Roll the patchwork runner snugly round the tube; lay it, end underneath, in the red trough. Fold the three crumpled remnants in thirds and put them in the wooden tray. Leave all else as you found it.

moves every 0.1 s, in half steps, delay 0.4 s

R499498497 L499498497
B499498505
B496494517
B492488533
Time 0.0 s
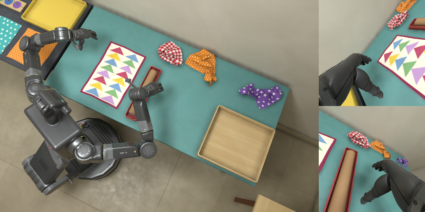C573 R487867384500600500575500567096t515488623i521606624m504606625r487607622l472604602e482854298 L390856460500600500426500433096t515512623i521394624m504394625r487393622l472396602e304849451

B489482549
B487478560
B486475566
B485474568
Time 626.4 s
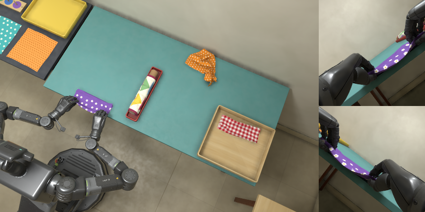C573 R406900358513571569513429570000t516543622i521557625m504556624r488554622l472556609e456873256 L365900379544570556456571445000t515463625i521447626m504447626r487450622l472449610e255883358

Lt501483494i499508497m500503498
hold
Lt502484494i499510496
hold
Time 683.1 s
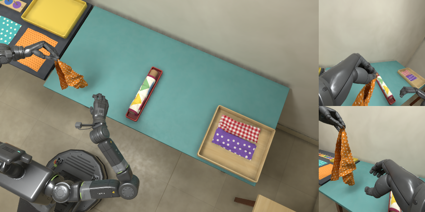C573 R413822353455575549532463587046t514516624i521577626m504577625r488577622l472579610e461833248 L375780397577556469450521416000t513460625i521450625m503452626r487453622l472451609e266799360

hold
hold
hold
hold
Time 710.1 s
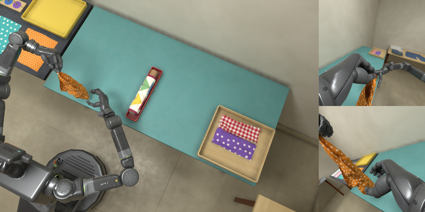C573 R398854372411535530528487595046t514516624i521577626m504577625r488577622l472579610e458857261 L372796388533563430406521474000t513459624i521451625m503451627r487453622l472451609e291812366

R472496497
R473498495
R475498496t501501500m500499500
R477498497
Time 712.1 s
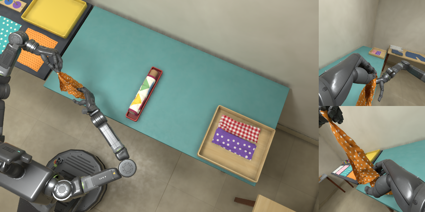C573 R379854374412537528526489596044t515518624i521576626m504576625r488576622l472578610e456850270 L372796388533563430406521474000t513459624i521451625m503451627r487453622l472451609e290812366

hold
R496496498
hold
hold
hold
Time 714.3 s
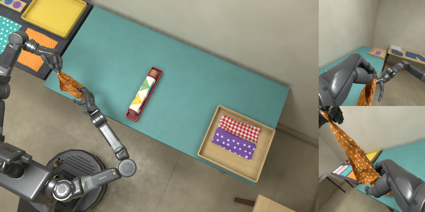C573 R379854374412537528526489596044t515518624i521576626m504576625r488576622l472578610e456850270 L372796388533563430406521474000t513459624i521451625m503451627r487453622l472451609e290812366

hold
hold
hold
hold
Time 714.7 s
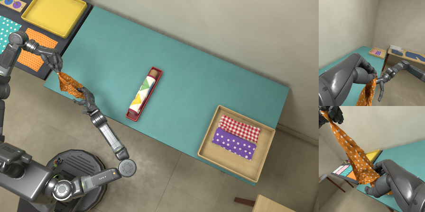C573 R379854374412537528526489596044t515518624i521576626m504576625r488576622l472578610e456850270 L372796388533563430406521474000t513459624i521451625m503451627r487453622l472451609e290812366

hold
hold
hold
hold
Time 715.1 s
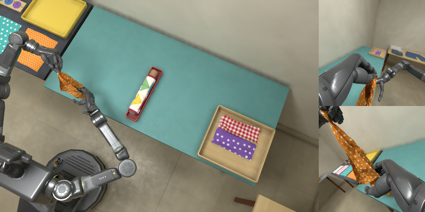C573 R379854374412537528526489596044t515518624i521576626m504576625r488576622l472578610e456850270 L372796388533563430406521474000t513459624i521451625m503451627r487453622l472451609e290812366

hold
hold
hold
hold
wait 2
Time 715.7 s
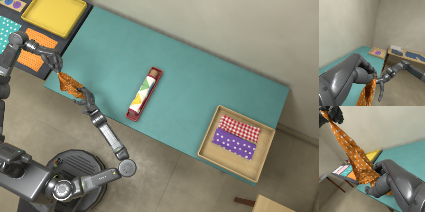C573 R379854374412537528526489596044t515518624i521576626m504576625r488576622l472578610e456850270 L372796388533563430406521474000t513459624i521451625m503451627r487453622l472451609e290812366

hold
hold
hold
hold
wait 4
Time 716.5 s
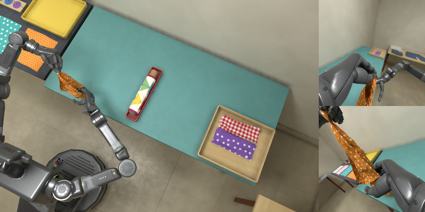C573 R379854374412537528526489596044t515518624i521576626m504576625r488576622l472578610e456850270 L372796388533563430406521474000t513459624i521451625m503451627r487453622l472451609e290812366

hold
hold
hold
hold
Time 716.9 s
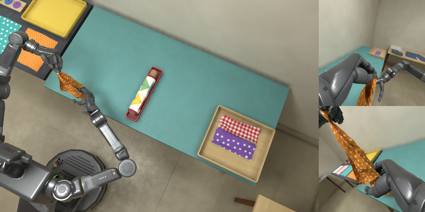C573 R379854374412537528526489596044t515518624i521576626m504576625r488576622l472578610e456850270 L372796388533563430406521474000t513459624i521451625m503451627r487453622l472451609e290812366

hold
hold
hold
hold
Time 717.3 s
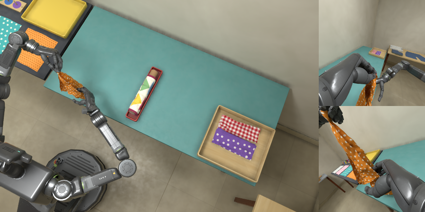C573 R379854374412537528526489596044t515518624i521576626m504576625r488576622l472578610e456850270 L372796388533563430406521474000t513459624i521451625m503451627r487453622l472451609e290812366

hold
hold
hold
hold
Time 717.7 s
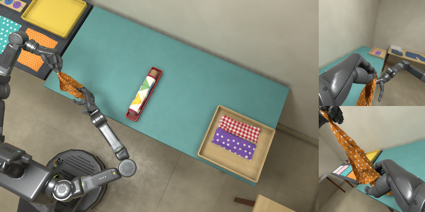C573 R379854374412537528526489596044t515518624i521576626m504576625r488576622l472578610e456850270 L372796388533563430406521474000t513459624i521451625m503451627r487453622l472451609e290812366

hold
hold
hold
hold
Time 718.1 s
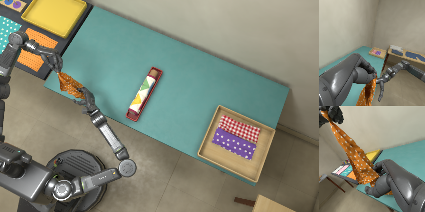C573 R379854374412537528526489596044t515518624i521576626m504576625r488576622l472578610e456850270 L372796388533563430406521474000t513459624i521451625m503451627r487453622l472451609e290812366

hold
hold
hold
hold
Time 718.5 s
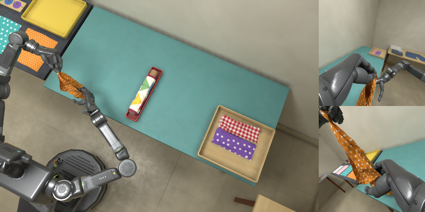C573 R379854374412537528526489596044t515518624i521576626m504576625r488576622l472578610e456850270 L372796388533563430406521474000t513459624i521451625m503451627r487453622l472451609e290812366

hold
hold
hold
hold
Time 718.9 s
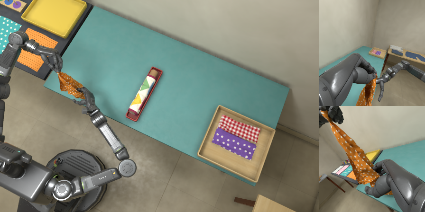C573 R379854374412537528526489596044t515518624i521576626m504576625r488576622l472578610e456850270 L372796388533563430406521474000t513459624i521451625m503451627r487453622l472451609e290812366

hold
hold
hold
hold
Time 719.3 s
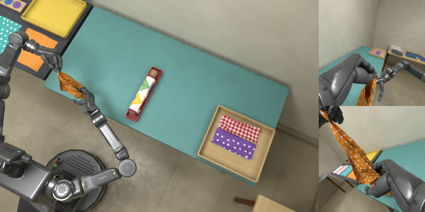C573 R379854374412537528526489596044t515518624i521576626m504576625r488576622l472578610e456850270 L372796388533563430406521474000t513459624i521451625m503451627r487453622l472451609e290812366

hold
hold
hold
hold
hold
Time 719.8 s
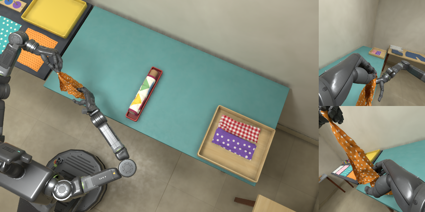C573 R379854374412537528526489596044t515518624i521576626m504576625r488576622l472578610e456850270 L372796388533563430406521474000t513459624i521451625m503451627r487453622l472451609e290812366

hold
hold
hold
hold
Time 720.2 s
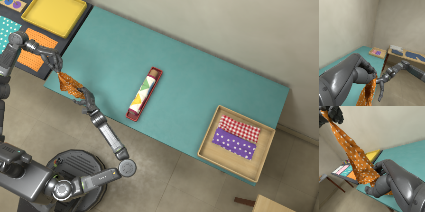C573 R379854374412537528526489596044t515518624i521576626m504576625r488576622l472578610e456850270 L372796388533563430406521474000t513459624i521451625m503451627r487453622l472451609e290812366

hold
hold
hold
hold
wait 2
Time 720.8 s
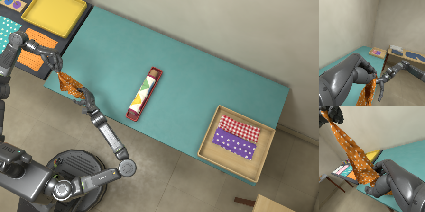C573 R379854374412537528526489596044t515518624i521576626m504576625r488576622l472578610e456850270 L372796388533563430406521474000t513459624i521451625m503451627r487453622l472451609e290812366

hold
hold
hold
hold
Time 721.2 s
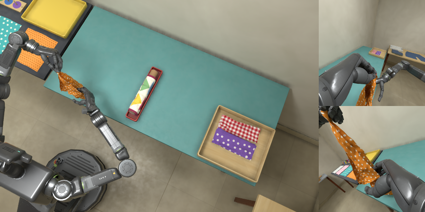C573 R379854374412537528526489596044t515518624i521576626m504576625r488576622l472578610e456850270 L372796388533563430406521474000t513459624i521451625m503451627r487453622l472451609e290812366

hold
hold
hold
hold
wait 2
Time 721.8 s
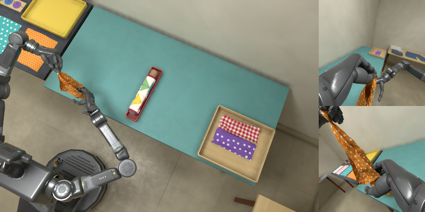C573 R379854374412537528526489596044t515518624i521576626m504576625r488576622l472578610e456850270 L372796388533563430406521474000t513459624i521451625m503451627r487453622l472451609e290812366

hold
hold
hold
hold
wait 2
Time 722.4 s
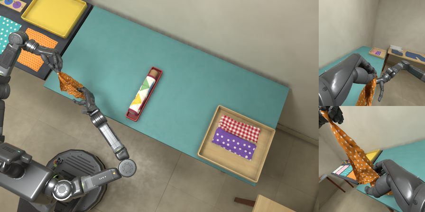C573 R379854374412537528526489596044t515518624i521576626m504576625r488576622l472578610e456850270 L372796388533563430406521474000t513459624i521451625m503451627r487453622l472451609e290812366

hold
hold
hold
hold
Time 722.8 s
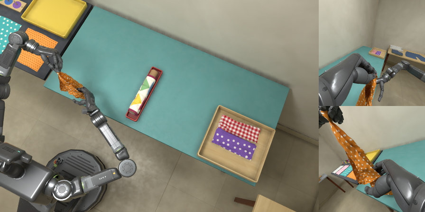C573 R379854374412537528526489596044t515518624i521576626m504576625r488576622l472578610e456850270 L372796388533563430406521474000t513459624i521451625m503451627r487453622l472451609e290812366

hold
hold
hold
hold
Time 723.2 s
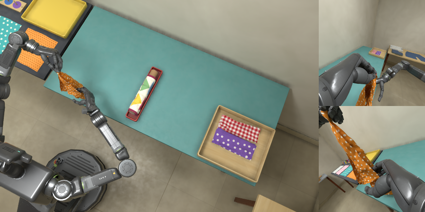C573 R379854374412537528526489596044t515518624i521576626m504576625r488576622l472578610e456850270 L372796388533563430406521474000t513459624i521451625m503451627r487453622l472451609e290812366

hold
hold
hold
hold
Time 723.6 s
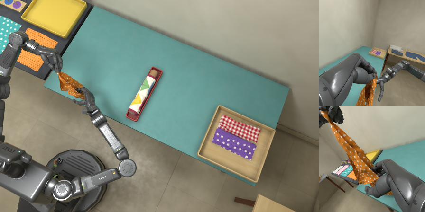C573 R379854374412537528526489596044t515518624i521576626m504576625r488576622l472578610e456850270 L372796388533563430406521474000t513459624i521451625m503451627r487453622l472451609e290812366

hold
hold
hold
hold
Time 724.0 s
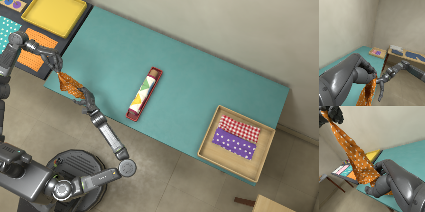C573 R379854374412537528526489596044t515518624i521576626m504576625r488576622l472578610e456850270 L372796388533563430406521474000t513459624i521451625m503451627r487453622l472451609e290812366

hold
hold
hold
hold
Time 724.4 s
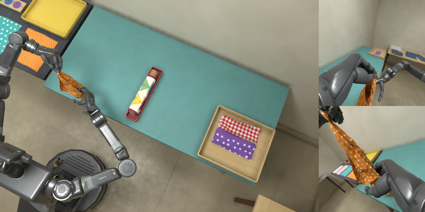C573 R379854374412537528526489596044t515518624i521576626m504576625r488576622l472578610e456850270 L372796388533563430406521474000t513459624i521451625m503451627r487453622l472451609e290812366

hold
hold
hold
hold
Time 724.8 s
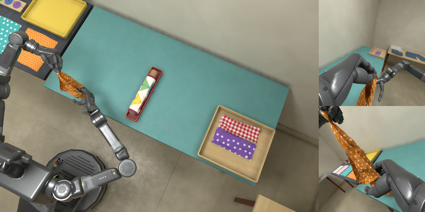C573 R379854374412537528526489596044t515518624i521576626m504576625r488576622l472578610e456850270 L372796388533563430406521474000t513459624i521451625m503451627r487453622l472451609e290812366

hold
hold
hold
hold
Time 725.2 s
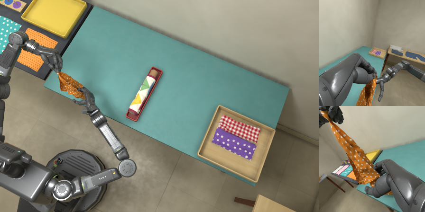C573 R379854374412537528526489596044t515518624i521576626m504576625r488576622l472578610e456850270 L372796388533563430406521474000t513459624i521451625m503451627r487453622l472451609e290812366

hold
hold
hold
hold
hold
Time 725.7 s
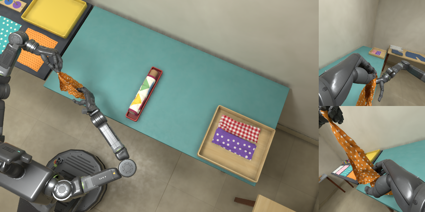C573 R379854374412537528526489596044t515518624i521576626m504576625r488576622l472578610e456850270 L372796388533563430406521474000t513459624i521451625m503451627r487453622l472451609e290812366

hold
hold
hold
hold
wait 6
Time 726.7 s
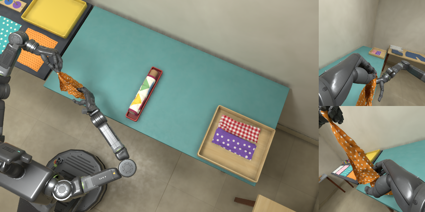C573 R379854374412537528526489596044t515518624i521576626m504576625r488576622l472578610e456850270 L372796388533563430406521474000t513459624i521451625m503451627r487453622l472451609e290812366

hold
hold
hold
hold
hold
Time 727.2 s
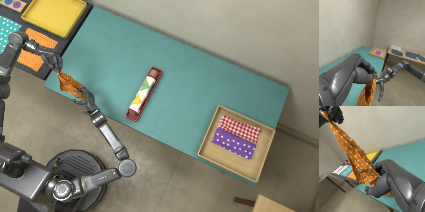C573 R379854374412537528526489596044t515518624i521576626m504576625r488576622l472578610e456850270 L372796388533563430406521474000t513459624i521451625m503451627r487453622l472451609e290812366

hold
hold
hold
hold
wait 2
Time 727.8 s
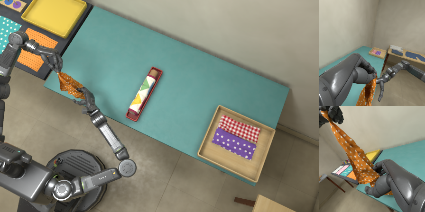C573 R379854374412537528526489596044t515518624i521576626m504576625r488576622l472578610e456850270 L372796388533563430406521474000t513459624i521451625m503451627r487453622l472451609e290812366

hold
hold
hold
hold
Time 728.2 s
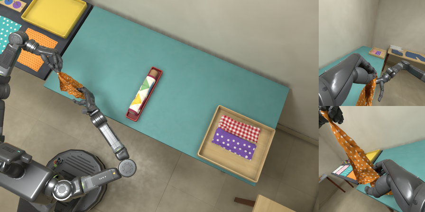C573 R379854374412537528526489596044t515518624i521576626m504576625r488576622l472578610e456850270 L372796388533563430406521474000t513459624i521451625m503451627r487453622l472451609e290812366

hold
hold
hold
hold
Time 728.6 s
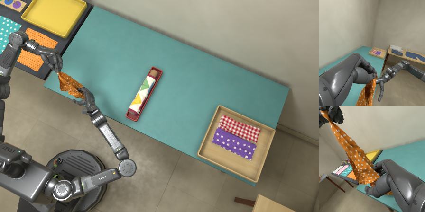C573 R379854374412537528526489596044t515518624i521576626m504576625r488576622l472578610e456850270 L372796388533563430406521474000t513459624i521451625m503451627r487453622l472451609e290812366

hold
hold
hold
hold
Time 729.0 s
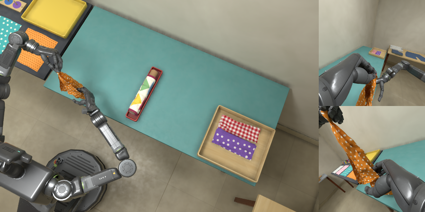C573 R379854374412537528526489596044t515518624i521576626m504576625r488576622l472578610e456850270 L372796388533563430406521474000t513459624i521451625m503451627r487453622l472451609e290812366

hold
hold
hold
hold
